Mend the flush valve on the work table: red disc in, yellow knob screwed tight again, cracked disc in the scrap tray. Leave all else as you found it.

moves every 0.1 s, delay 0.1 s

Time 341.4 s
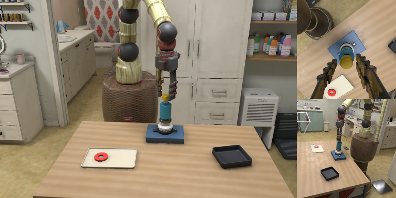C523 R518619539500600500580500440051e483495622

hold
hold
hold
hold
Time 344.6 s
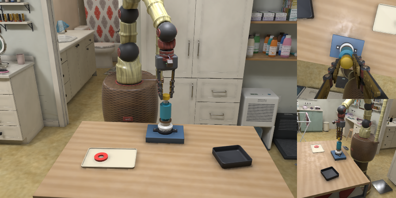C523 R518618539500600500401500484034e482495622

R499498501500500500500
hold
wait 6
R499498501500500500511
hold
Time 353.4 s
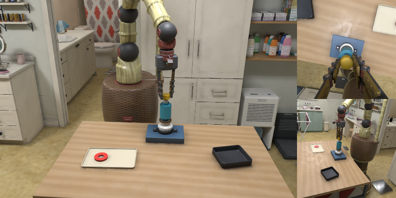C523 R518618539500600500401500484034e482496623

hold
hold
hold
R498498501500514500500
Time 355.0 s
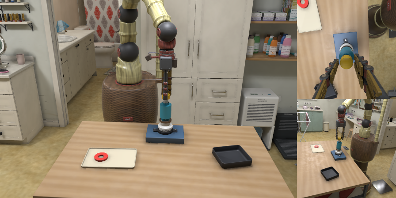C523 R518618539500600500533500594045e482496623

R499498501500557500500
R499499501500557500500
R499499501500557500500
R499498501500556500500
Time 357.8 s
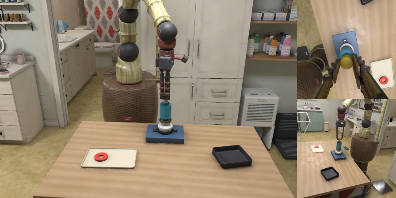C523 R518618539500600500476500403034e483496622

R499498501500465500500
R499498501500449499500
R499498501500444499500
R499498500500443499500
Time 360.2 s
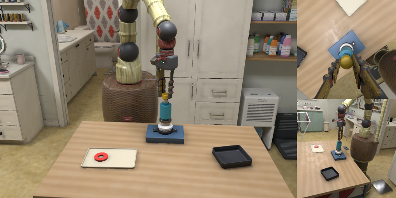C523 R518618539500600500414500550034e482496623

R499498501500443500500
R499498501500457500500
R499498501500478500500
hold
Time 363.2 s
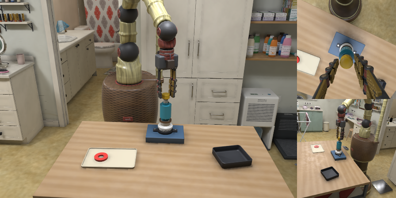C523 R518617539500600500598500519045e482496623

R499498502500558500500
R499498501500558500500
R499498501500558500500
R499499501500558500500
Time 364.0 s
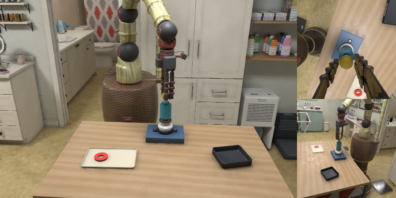C523 R518617539500600500525500403045e482496623

R499499502500544500500
R499498501499523500500
R499498501
R499498501500500500479
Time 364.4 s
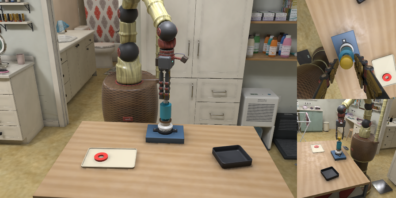C523 R518617539500600500466500406045e482496623

Re502497494
hold
hold
hold
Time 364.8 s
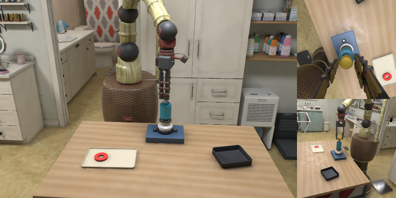C523 R518617539500600500466500406045e482495623

hold
hold
R498498501
hold
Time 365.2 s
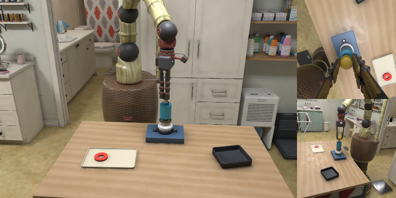C523 R518617539500600500466500406035e482495623

hold
hold
R498498501500486500500
R498498501500465500500
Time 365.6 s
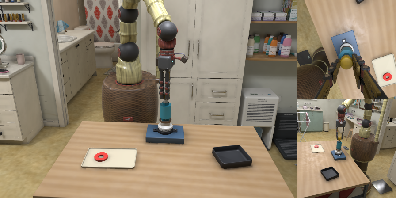C523 R518617539500600500467500406034e482495623

R498498501500449500500
R498498501500444499500
R498498501500443499500
R498498500500442499500
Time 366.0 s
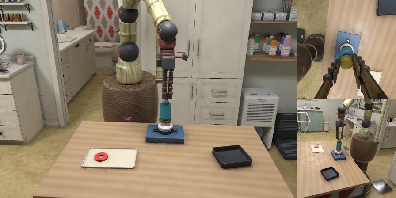C523 R518617539500600500533500406034e482495623

R498498500500442500500
R498498500500442500500
R498498500499443500500
R499498500499443500500
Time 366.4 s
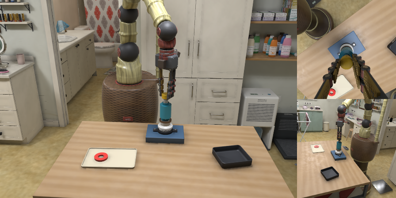C523 R518617539500600500586500449034e482495623

R499498500500442500500
R499498500500442500500
R499498500500442499500
R499498500499443499500
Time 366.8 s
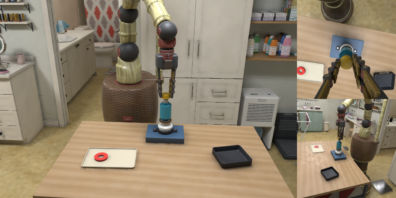C523 R518617539500600500597500524034e482495623

R499498500499443499500
R499498500500442499500
R499497500500442500500
R500497500500443500500
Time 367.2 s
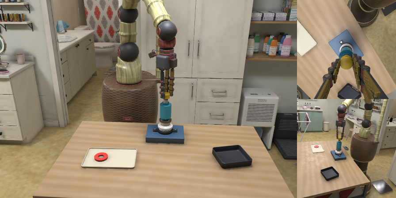C523 R518617539500600500542500591034e482495623

R500497500500443499500
R500497501500443499500
R500497501500443499500
R500496501500443500500
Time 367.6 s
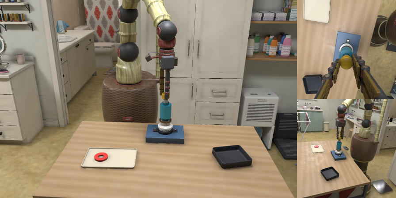C523 R518617539500600500466500594034e482495623

R499496501500443500500
R499495501500443499500
R499495501500443499500
R499495501500443500500
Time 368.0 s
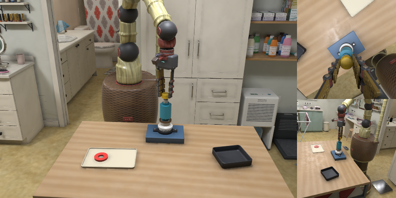C523 R518617539500600500409500542034e482495623

R499495501500457500500
R499498502500478500500
R499499501
hold
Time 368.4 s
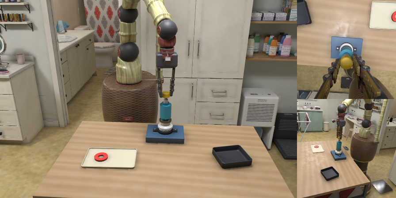C523 R518616539500600500400500494034e482495624

hold
R498492501500501500500
R496487499500502500500
R490488492500504500500
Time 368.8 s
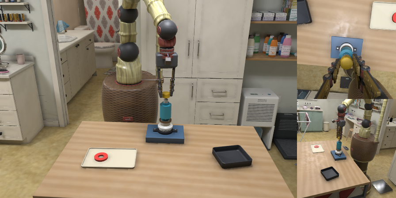C523 R518616539500600500400500495034e482495624

R482497484500505500500
R473507474500506500500
R467514467500505500500
R464519465500505500500
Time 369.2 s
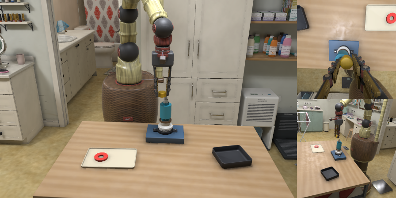C523 R510615531500600500400500502034e480497617

R463521465499504500500
R463523465499504500500
R463524466499504501500
R464525466499504501500
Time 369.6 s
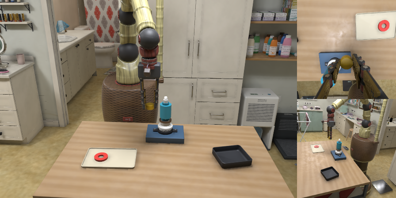C523 R498623518501600501400501507034e478502607

R464526465499504501500
R465527466499504500500
R465529467499505500500
R466531468498505500500
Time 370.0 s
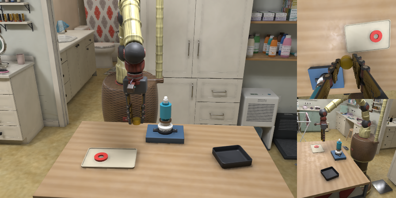C523 R484634503500600501401500513034e474511593

R468533469498506501500
R472536472499507501500
R476540476499508501500
R483541484499507500500
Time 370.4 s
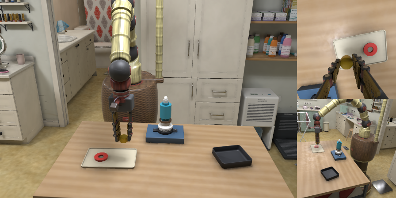C523 R471647490500600501402500521034e469522580

R490538493499506500500
R496529499
R499522501
R500515501
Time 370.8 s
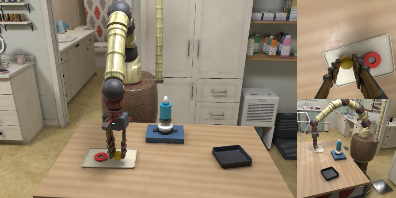C523 R466663486500600501404500529034e467533572

R500511501
R500505500499500500500
hold
hold
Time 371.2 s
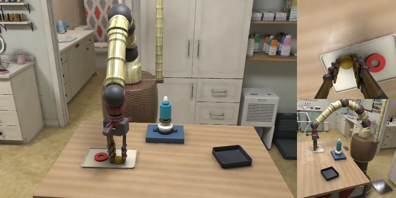C523 R467668486500600500404500529034e467535570

R499500501500500500510
R499498501500500500513
hold
hold
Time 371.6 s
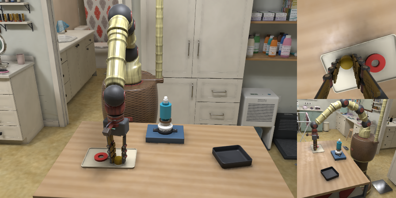C523 R467668486500600501404500529034e467535570

hold
hold
hold
R500497501
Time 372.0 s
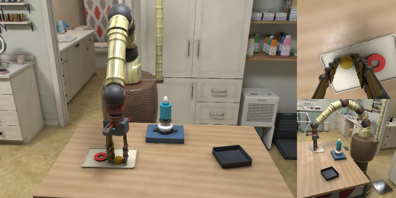C523 R467668486500600500404500529047e467535570

R500487501
R500476501499500500527
R502464504499497500500
R505459509500495500500
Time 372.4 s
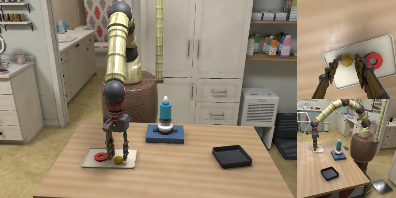C523 R467660486500600499404500528047e467530573

R513456515501493500500
R520457522501493500500
R526459528500493500500
R528462531500494499500
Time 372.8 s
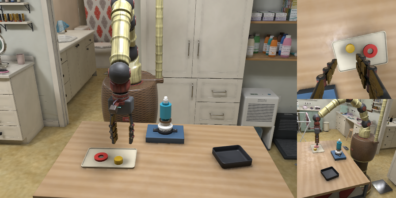C523 R473646492499600500402500519059e469522581

R531465533501494499500
R531467534501495499500
R532469535501495500500
R533470536501496500500
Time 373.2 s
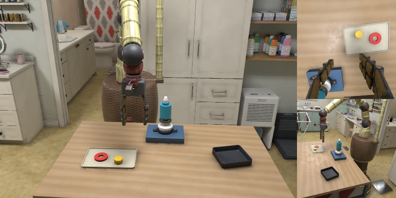C523 R485632505500600499401500512074e474510594

R534472537501496500500
R534473537501496499500
R533474537501496499500
R533474537501497499500
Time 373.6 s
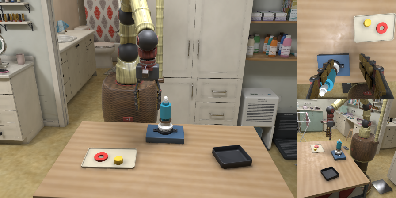C523 R499622519500600499400500506074e478502608

R534476537501496500500
R534479536501495500500
R530485531501495499500
R523492524501495499500
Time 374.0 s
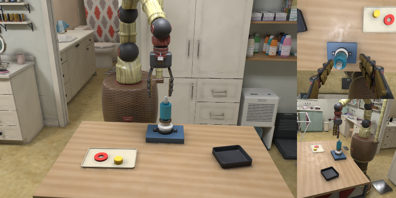C523 R513613534499600499400499500074e480496621

R513502516501496499500
R506507508501496499500
hold
R499501501
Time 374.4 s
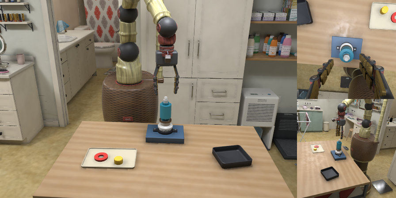C523 R518614539500600500400500494074e482495624

hold
hold
hold
R499505501
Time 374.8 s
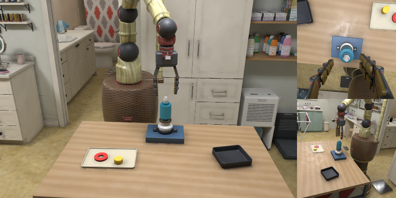C523 R518614539500600500400500494074e482495624

R499513501
R499523502
R499528501
R498530502
